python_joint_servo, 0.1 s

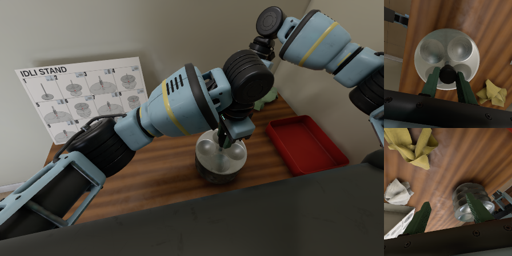R joints 103 42 -77 72 106 -98 -95, 545 -265 205, -23 33 -92, -81 -59 -1, 70. L joints 89 -16 -68 84 63 -114 7, 368 -152 193, 2 1 -100, 99 12 2, 32. Torso joints 456. Base. Camera 156 -14 562, 58 -12 -80, -20 -98 0
right.servo_j([1.802, 0.742, -1.343, 1.264, 1.854, -1.712, -1.651])
right.gripper.move(0.070)
left.servo_j([1.555, -0.281, -1.191, 1.471, 1.105, -1.994, 0.122])
left.gripper.move(0.032)
torso.move(0.456)
base.move(0.000, 0.000, 0.000)

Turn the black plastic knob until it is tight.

left.servo_j([1.589, -0.265, -1.221, 1.474, 1.149, -1.954, -0.202])
left.gripper.move(0.026)
